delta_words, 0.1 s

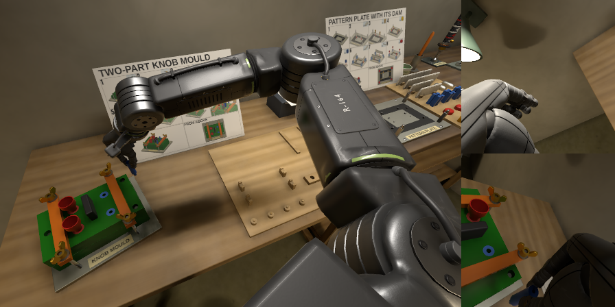R -242 382 343, 1 100 -1, -90 2 43, 4, tips 14 24 105, 14 44 106, 5 37 55, -9 35 49, -18 34 44. L -531 192 39, 0 100 0, 62 0 -78, 81, tips 13 10 103, 18 -89 104, 3 -90 105, -11 -90 102, -24 -88 86. Base. Head -38 46. Camera 537, 0 72 70, 100 0 0

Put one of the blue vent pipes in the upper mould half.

R left 67 down 4 near 28 ccw 2 close 4t501509497i501496498m500500500r500500500l500500500 L right 0 tipaway 0 B500500500
